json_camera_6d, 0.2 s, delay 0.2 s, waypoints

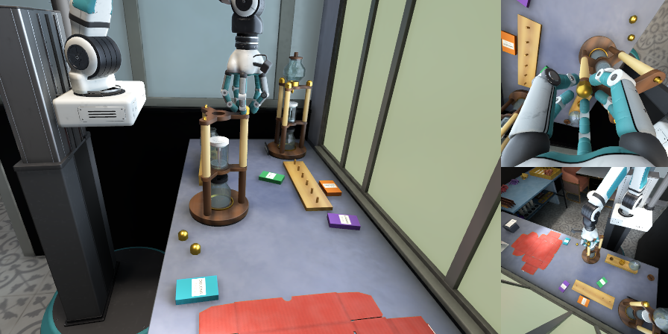R -16 -166 797, -4 90 43, -91 -21 36, 37, tips 0 -27 147, 25 -8 146, 16 21 146, -15 22 146, -26 -8 147. Base. Camera 531, 4 -90 -43
{"arm": {"position": [-0.016, -0.166, 0.797], "rotation": [-0.417, 0.378, -0.826, -0.908, -0.215, 0.360], "gripper": 0.037, "thumb": [0.000, -0.027, 0.147], "index": [0.025, -0.008, 0.146], "middle": [0.016, 0.021, 0.146], "ring": [-0.015, 0.022, 0.146], "little": [-0.026, -0.008, 0.147]}, "base": [0.000, 0.000, 0.000]}

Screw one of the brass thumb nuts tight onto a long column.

{"arm": {"position": [-0.016, -0.166, 0.797], "rotation": [-0.412, 0.380, -0.828, -0.910, -0.214, 0.355], "gripper": 0.035, "thumb": [0.000, -0.025, 0.147], "index": [0.024, -0.008, 0.146], "middle": [0.015, 0.020, 0.146], "ring": [-0.014, 0.020, 0.146], "little": [-0.024, -0.007, 0.147]}, "base": [0.000, 0.001, 0.000]}
